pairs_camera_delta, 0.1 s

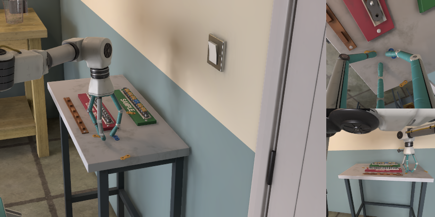R -193 87 1629, 4 93 36, 81 18 -55, 29, tips 0 -19 199, 19 11 199, -19 11 200. Base. Camera 756, 3 -91 -40

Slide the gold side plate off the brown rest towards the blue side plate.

position x=+4 y=+1 z=-8 rotation rx=-0.4 ry=+0.1 rz=-0.3 grip=+1 thumb thumb_x=+0 thumb_y=-1 thumb_z=+1 index index_x=+0 index_y=+0 index_z=+0 middle middle_x=+0 middle_y=+0 middle_z=+0 | base forward=+0 left=+0 turn_left=+0.0
